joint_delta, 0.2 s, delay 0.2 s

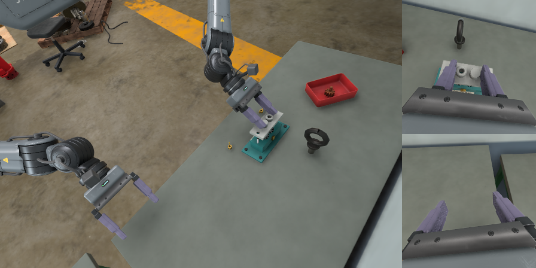R joints 12 50 -52 110 13 -49 -132, 523 -244 953, 78 0 -62, 10 -99 12, 94. L joints 55 41 -103 91 12 -50 -89, 599 192 921, 81 0 -58, 0 -100 0, 50. Torso joints 561. Base. Camera 818 -193 1456, -51 34 -79, 73 65 -20

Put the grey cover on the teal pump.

R500500500499500500500500 L495492494485512507498490
